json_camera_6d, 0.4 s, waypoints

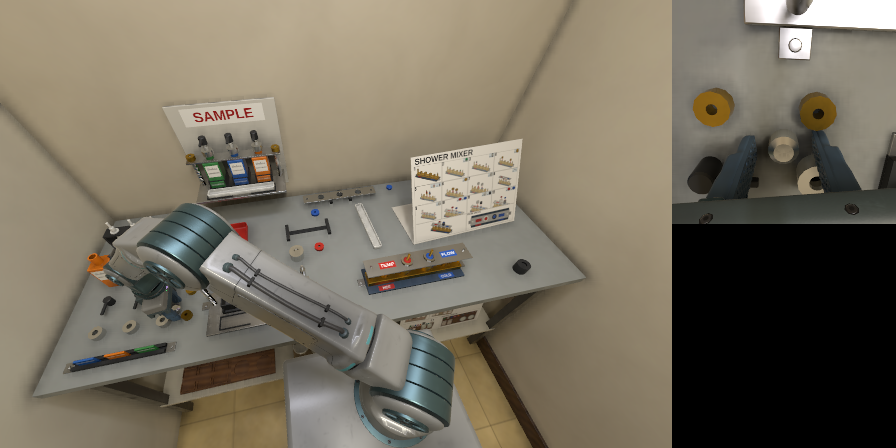R -463 244 745, 0 66 75, 33 71 -63, 47. Base. Head -12 49. Camera 736, 0 -66 -75
{"arm": {"position": [-0.463, 0.244, 0.745], "rotation": [0.943, -0.250, 0.220, 0.333, 0.705, -0.626], "gripper": 0.047}, "base": [0.000, 0.000, 0.000], "head": [-0.205, 0.850]}

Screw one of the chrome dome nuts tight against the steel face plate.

{"arm": {"position": [-0.464, 0.244, 0.746], "rotation": [0.943, -0.248, 0.222, 0.333, 0.706, -0.625], "gripper": 0.007}, "base": [0.000, 0.000, 0.000], "head": [-0.206, 0.850]}
